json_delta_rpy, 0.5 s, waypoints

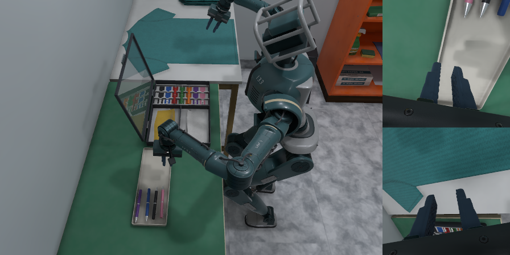R 361 -451 208, 39 -1 -92, -92 -1 -39, 30. L 458 348 72, 7 -1 -100, 99 11 7, 17. Base. Camera 262 1089 1148, 9 -66 -75, -99 -13 0

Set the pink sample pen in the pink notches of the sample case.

{"right": {"position": {"x": -0.1, "y": 0.0, "z": 0.0}}, "left": {"position": {"x": -3.9, "y": 145.2, "z": -4.7}, "rotation": {"roll": -0.2, "pitch": 3.2, "yaw": 1.3}}}
